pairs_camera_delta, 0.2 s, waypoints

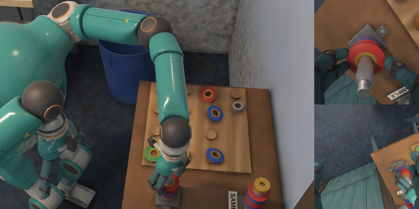R -204 136 888, -1 61 79, 47 -70 54, 126, tips 0 -75 146, 12 74 147, -12 74 147. L 34 209 1092, -4 62 79, 75 -50 43, 51, tips 0 34 145, 12 -34 147, -12 -33 147. Base. Camera 1089, 1 -61 -79

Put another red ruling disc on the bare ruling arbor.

R: position x=+0 y=+0 z=+0 | L: position x=+0 y=-2 z=-3 grip=+3 thumb thumb_x=+0 thumb_y=+2 thumb_z=+0 index index_x=+0 index_y=-2 index_z=+0 middle middle_x=+0 middle_y=-2 middle_z=+0 | base forward=+0 left=+0 turn_left=+0.0
